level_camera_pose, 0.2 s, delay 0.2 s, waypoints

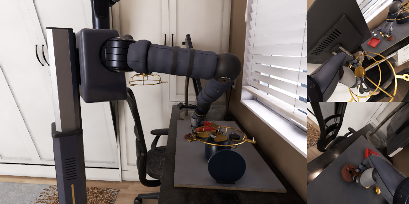R 202 417 1048, -1 100 0, -1 0 100, 2, tips 15 33 124, 16 57 125, 7 44 67, -10 40 59, -21 39 53. L -54 129 1357, -1 100 0, -100 -1 8, 33, tips 15 -24 124, 23 -71 126, 7 -72 125, -10 -43 56, -22 -42 51. Base. Camera 454, 0 23 97, 100 2 0
R550604512499600500499500600002t500500500i500500500m500500500r500500500l500500500 L486532589499600500400499508033t500500500i500500500m500500500r500500500l500500500 B500500500

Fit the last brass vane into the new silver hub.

R551602512499600500501500600000t501513496i502488495m500500497r500501498l500501498 L486532589499600500400499508018t502480495i501510498m498510496
